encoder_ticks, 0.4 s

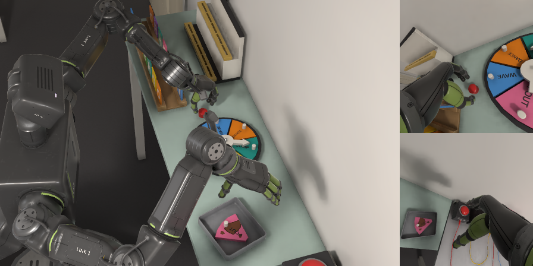R joints 114 37 -67 80 -103 103 -141, 534 -217 322, 0 0 -100, 100 0 0, 96, tips 15 -12 123, 21 106 124, 4 106 125, -13 107 122, -28 104 102. L joints 117 61 -117 118 64 -84 96, 477 319 47, -1 0 -100, -79 -62 1, 47, tips 15 -16 124, 23 -77 125, 7 -78 125, -10 -40 66, -22 -39 59. Torso joints 255. Camera 340 -1017 1478, 6 65 -76, 100 -7 2
3348,2473,1286,2956,877,3219,443,96,15,-12,123,21,106,124,4,106,125,-13,107,122,-28,104,102,3384,2738,716,3387,2771,1091,3140,47,15,-16,124,23,-77,125,7,-78,125,-10,-40,66,-22,-39,59,255

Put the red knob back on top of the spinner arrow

3348,2473,1286,2957,877,3219,443,96,15,-12,123,21,106,124,4,106,125,-13,107,122,-28,104,102,3341,2741,703,3384,2728,1119,3161,35,16,-25,124,23,-71,125,7,-72,125,-10,-40,65,-21,-39,58,255
